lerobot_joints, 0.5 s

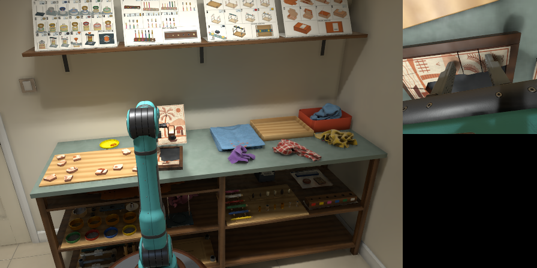R joints -35 1 111 0 68 87, 540 334 45, 0 0 -100, 79 61 0, 53. Base. Camera -784 -724 905, 79 45 -42, 48 -88 -3
{"j1.pos": -34.9, "j2.pos": 0.9, "j3.pos": 110.9, "j4.pos": 0.0, "j5.pos": 68.0, "j6.pos": 87.4, "grip.pos": 49, "forward.pos": 0.0, "left.pos": 0.0, "turn_left.pos": 0.0}

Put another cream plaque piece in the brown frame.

{"j1.pos": -44.6, "j2.pos": 2.0, "j3.pos": 107.4, "j4.pos": -0.2, "j5.pos": 70.6, "j6.pos": 74.7, "grip.pos": 49, "forward.pos": -0.1, "left.pos": 0.1, "turn_left.pos": 0.0}
